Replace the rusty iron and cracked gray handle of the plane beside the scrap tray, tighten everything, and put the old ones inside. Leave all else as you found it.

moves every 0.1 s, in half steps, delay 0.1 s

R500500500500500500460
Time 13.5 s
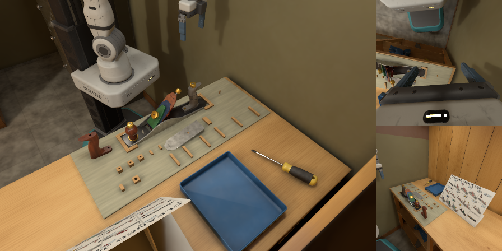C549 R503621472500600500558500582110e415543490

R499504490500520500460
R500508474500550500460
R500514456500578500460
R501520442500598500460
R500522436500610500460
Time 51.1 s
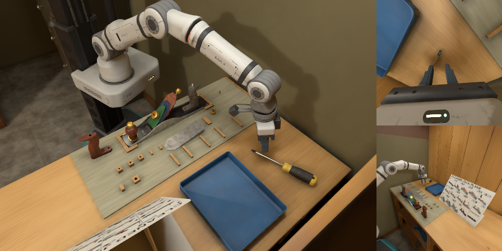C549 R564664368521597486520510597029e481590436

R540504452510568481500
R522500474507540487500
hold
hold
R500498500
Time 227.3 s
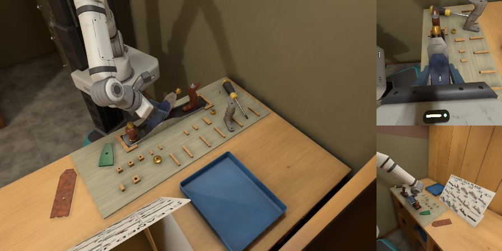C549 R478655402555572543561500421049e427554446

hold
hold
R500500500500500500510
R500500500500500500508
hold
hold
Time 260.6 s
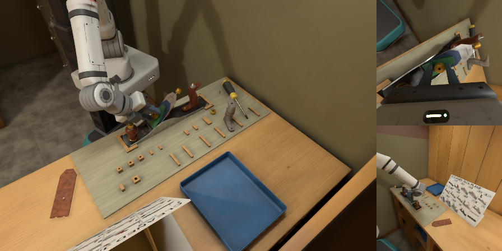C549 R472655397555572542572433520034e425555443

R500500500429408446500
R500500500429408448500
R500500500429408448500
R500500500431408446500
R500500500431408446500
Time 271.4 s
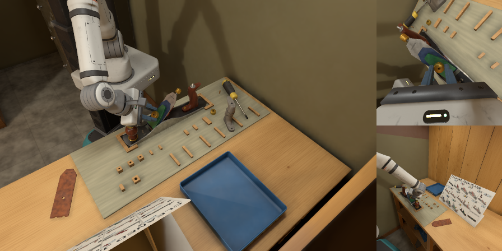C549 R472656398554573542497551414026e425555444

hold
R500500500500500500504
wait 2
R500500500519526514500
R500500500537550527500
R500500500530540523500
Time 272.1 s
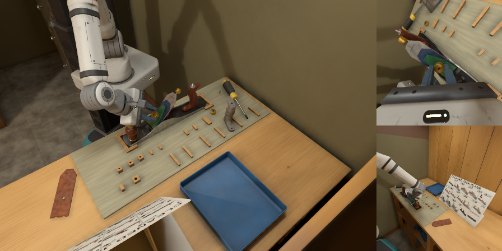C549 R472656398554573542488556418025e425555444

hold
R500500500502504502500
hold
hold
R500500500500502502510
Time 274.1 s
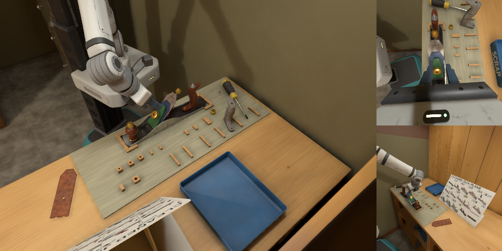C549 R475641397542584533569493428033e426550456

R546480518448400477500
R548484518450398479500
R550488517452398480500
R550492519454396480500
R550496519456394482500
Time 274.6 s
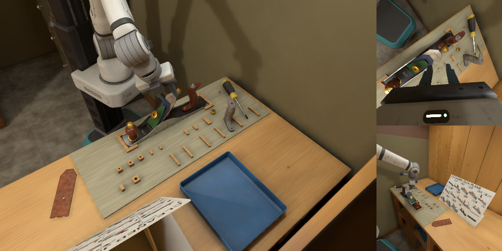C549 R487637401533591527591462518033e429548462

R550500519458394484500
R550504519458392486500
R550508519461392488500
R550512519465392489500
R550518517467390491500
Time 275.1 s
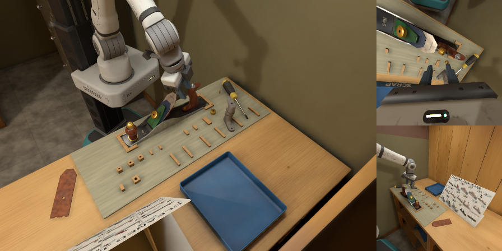C549 R500637406524595519528474593033e434548464

R548524518469388493500
R546528518471388493500
R544532516473388494500
R540538516476388496500
R538542515476388500500
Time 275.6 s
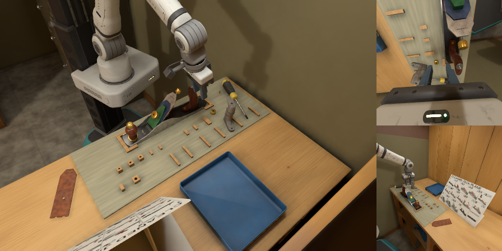C549 R512644410515598512435500576033e442551463

R535548513478386500500
R533550513482386502500
R529554511484386503500
R527556510486388505500
R521552508488400505500
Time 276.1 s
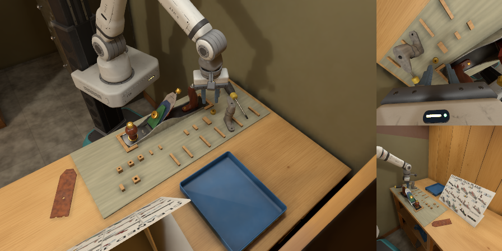C549 R521656414505600505401505485033e453555461

R517544506492420505500
R508526503496454504500
R502510502498482502500
hold
hold
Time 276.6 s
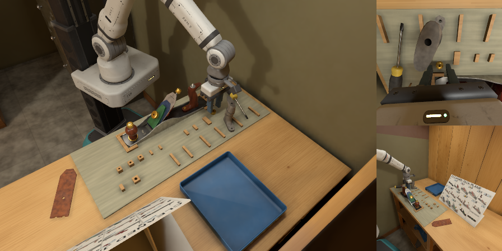C549 R524665415499600500426499433033e459559459

R500512498
R500524498
R498528500
R498522500
hold
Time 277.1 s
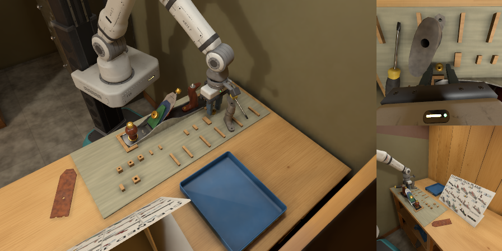C549 R524669415499600500425500433033e460560459

R500504500
hold
hold
R500500500500500500494
hold
hold
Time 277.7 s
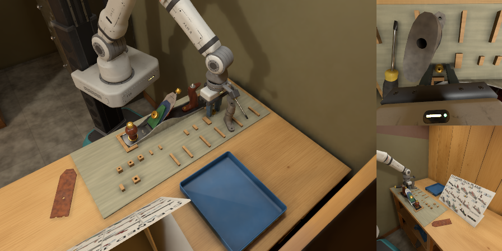C549 R524670415499600500425500434028e461560458

R500498500500500500494
hold
R500500500500500500494
hold
hold
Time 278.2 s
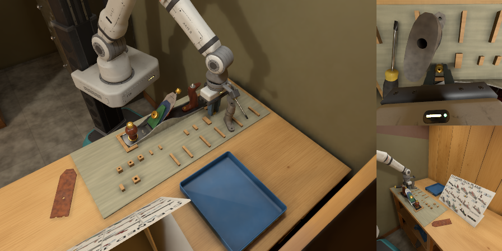C549 R524670415499600500425500433019e461560458

R498496500
R498476500500502500494
R494448503
R483416508
R465398513500502500500
R449390517
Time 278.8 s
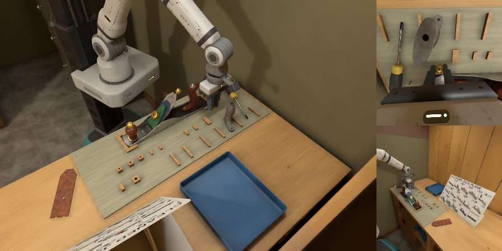C549 R522661416499600500425500434019e456557461

R440394522500504500500
R432408524
R430428525500504502500
R449476517
R475516508
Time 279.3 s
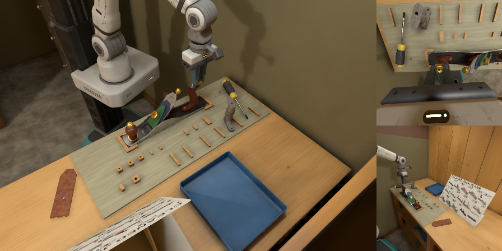C549 R507637421500600500423500436019e437547473

R494526503
hold
hold
R500500500
R500502500
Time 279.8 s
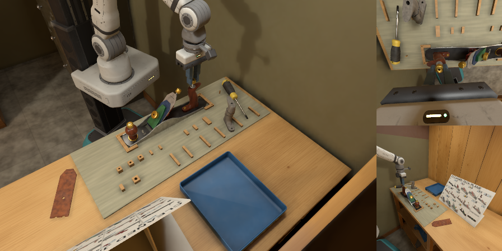C549 R504639422499600500423499437019e436547474

R500506500
R500512500
R500516500
R500516500
hold
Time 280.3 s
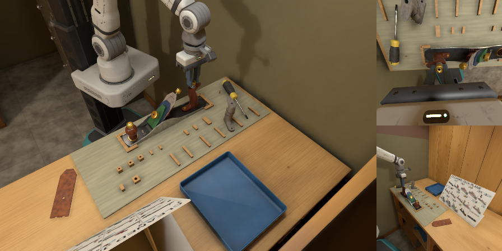C549 R504641422499600500423499437019e436547474

hold
hold
R500502500500550498500
R500500500500600498500
R500500500500626500500
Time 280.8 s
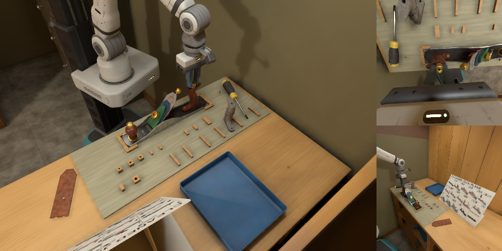C549 R504642422499600500416499446019e437547473

R500500500500628500500
R500500500500626500500
R500500500500626500500
R500500500500626500500
R500500500500628500500
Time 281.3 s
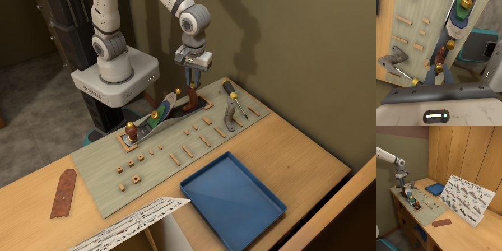C549 R504642422499600500414499551019e437547473

R500500500500628498500
R500500500500626498500
R500500500500626500500
R500500500500626500500
R500500500500628500500
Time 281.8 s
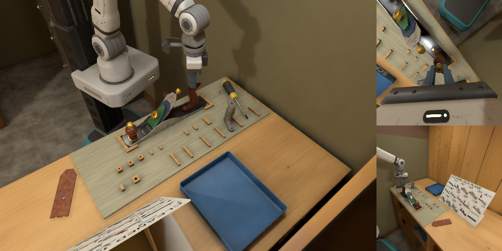C549 R504642422500600500508500600019e437547473

R500500500500628500500
R500500500500626500500
R500500500500626500500
R500500500500628500500
R500500500500628500500
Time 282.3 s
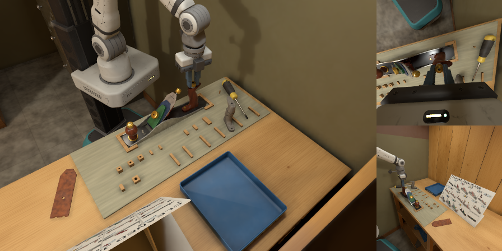C549 R504642422499600500593500536019e437547473

R500500500500626500500
R500500500500626500500
R500500500500626500500
R500500500500628500500
R500500500500628500500
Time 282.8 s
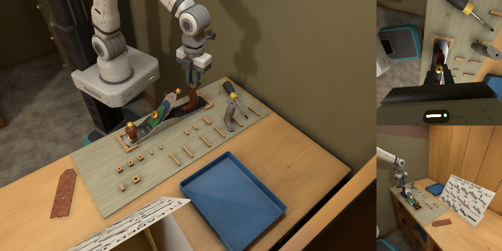C549 R504642422499600500573501432019e437547473

R500500500500628500500
R500500500500626500500
R500500500500618500500
R500500500500578500500
hold
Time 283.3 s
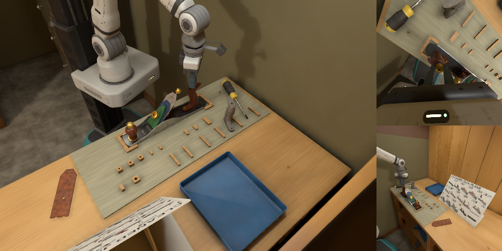C549 R504642422500600500472500404019e437547473

hold
R500500500500500500500
hold
R500500500500500500510
R500500500500500500508
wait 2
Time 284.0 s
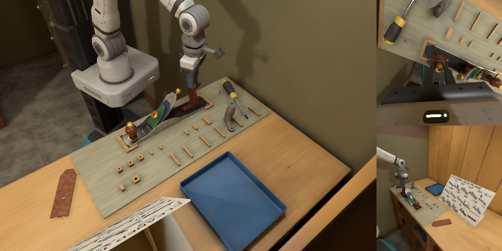C549 R504642422500600500459500409026e437547473

R500500500500492500500
R500500500500450500500
R500500500500404500500
R500500500500380500500
R500498500500374500500
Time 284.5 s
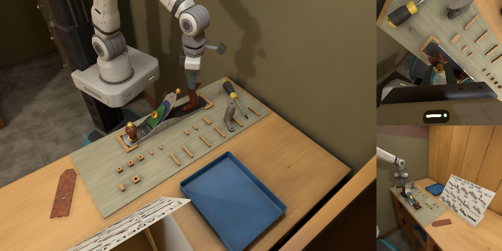C549 R504643422500600500502500400027e437547473

R500498500500374500500
R500500500500374500500
R500500500500372500500
R500500500500372500500
R500500500500372500500
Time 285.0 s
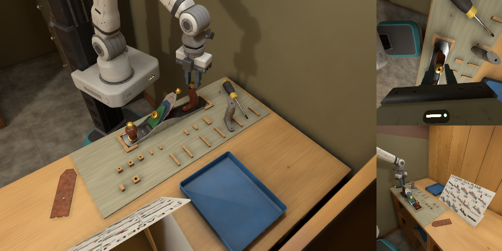C549 R504643422500600500591500458027e437547473

R498500500500374500500
R500500500500374500500
R500498500500374500500
R500500500500372500500
R500500500500372500500
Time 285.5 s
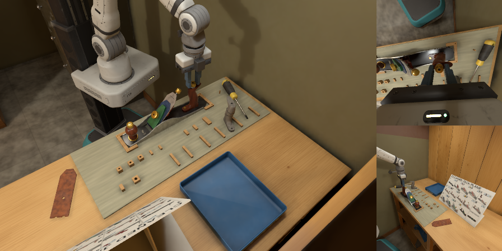C549 R504642422500600500578500563027e437547473

R500500500500372500500
R500500500500374500500
R500500500500374500500
R500498500500374500500
R500498500498372500500
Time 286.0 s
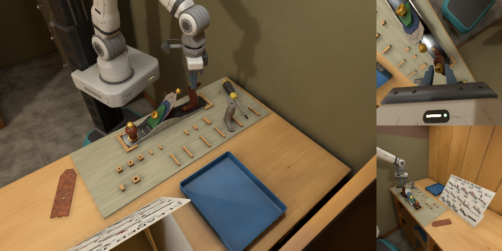C549 R504643422500600501477499597027e437547473

R498500500498372500500
R498500502500372500500
R500500500500374500500
R500500500500374500500
R500500500500382500500
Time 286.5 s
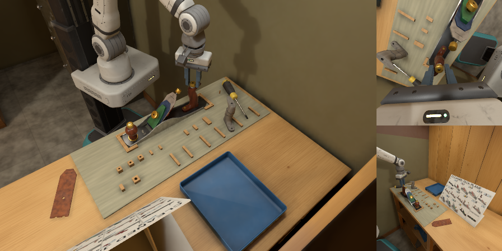C549 R504643422500600500402500521027e437547473

R500500500500422500500
R500500500500468500500
hold
hold
R500498500500500500488
hold
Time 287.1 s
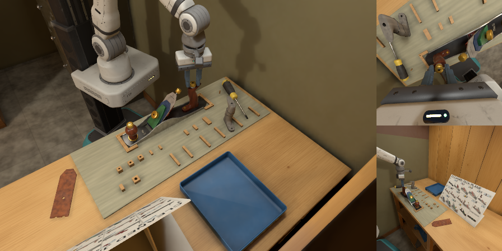C549 R504643422500600500403500476027e437547473

hold
R500500500
hold
hold
R500500500500508500500
R500500500500550500500
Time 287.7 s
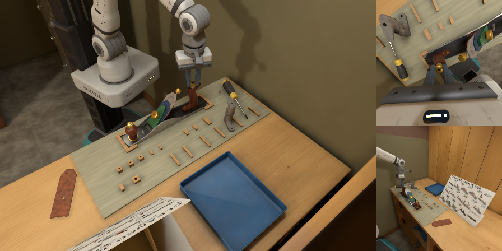C549 R504642422500600500403500476019e437547473

R500500500500596500500
R500500500500622500500
R500500500500626500500
R500500500500628500500
R500500500500628500500
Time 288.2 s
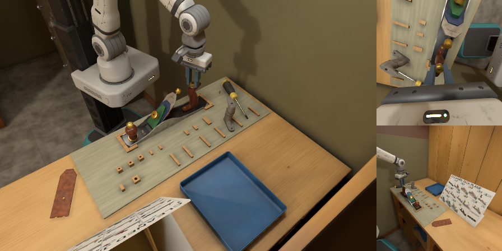C549 R504642422500600500420500560019e437547473

R500500500500626500500
R500500500500626500500
R500500500500628500500
R498500500500628500500
R500500500500626500500
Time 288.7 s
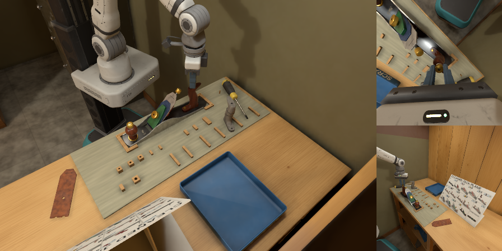C549 R504642422500600500519500598019e437547473

R500500500500626500500
R500500500500628500500
R500500500500628500500
R500500500500628500500
R500500500500626500500
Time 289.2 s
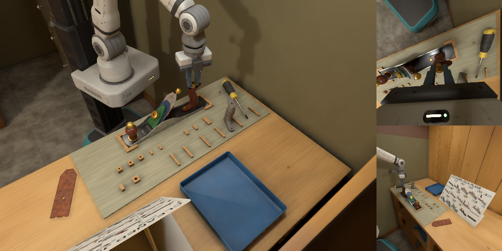C549 R504643422500600500597500525019e437547473

R500500500500626500500
R500500500500628500500
R500500500500628500500
R500500500500628500500
R500500500500626500500
